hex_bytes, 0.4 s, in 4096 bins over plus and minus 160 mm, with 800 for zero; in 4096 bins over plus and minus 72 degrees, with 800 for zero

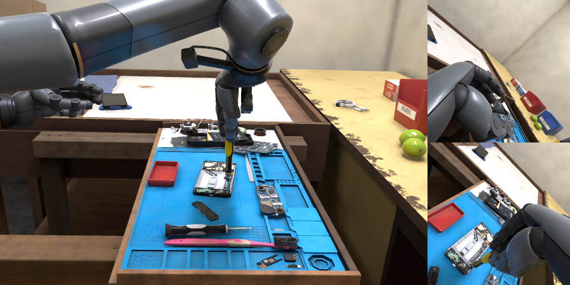R 33 225 646, 3 100 9, -12 -8 99, 4, tips 17 35 123, 24 55 125, 6 55 124, -14 43 56. L -231 203 742, 100 6 -5, -6 5 -100, 42, tips 17 -17 124, 26 -76 124, 6 -75 124, -13 -41 66. Camera 353, 1 36 93, 100 -3 0

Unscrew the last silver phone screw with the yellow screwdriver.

8008067A08017F686FFFF8008008008008008008008008008008008008008028027FF800800902800800800800800800800800800800800800
